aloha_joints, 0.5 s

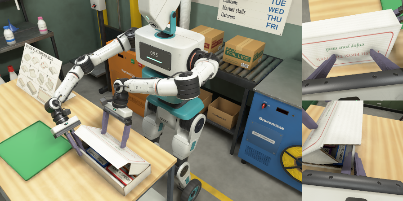R joints 71 23 -81 49 -61 63 -78, 602 -55 865, 1 69 -73, 100 -1 1, 9. L joints 104 20 -110 106 79 -71 -92, 486 51 944, 33 0 -94, 0 -100 0, 124. Torso joints 385. Base. Camera 988 764 1784, -59 -55 -59, -68 74 -2
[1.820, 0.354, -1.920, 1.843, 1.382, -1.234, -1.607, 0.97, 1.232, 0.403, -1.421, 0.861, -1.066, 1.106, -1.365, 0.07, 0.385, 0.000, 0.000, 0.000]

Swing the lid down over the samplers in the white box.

[1.822, 0.350, -1.922, 1.846, 1.367, -1.238, -1.579, 0.97, 1.225, 0.400, -1.422, 0.857, -1.062, 1.119, -1.377, 0.20, 0.385, 0.000, 0.000, 0.000]
